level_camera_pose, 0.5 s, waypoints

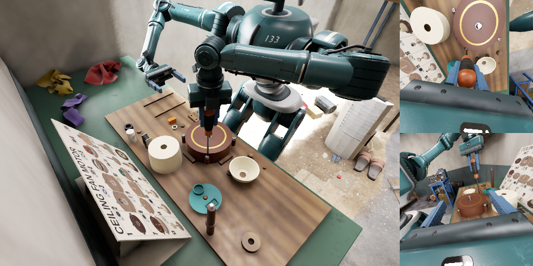R -116 475 741, 63 -1 -77, -77 0 -63, 100. L 21 439 485, -1 100 -2, 99 1 16, 29. Base. Camera 1485, -1 71 71, 100 1 0
R471619435563499423423500437100 L505610371499600498599501516029 B500500500

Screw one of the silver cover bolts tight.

L504610371501600499532501595000
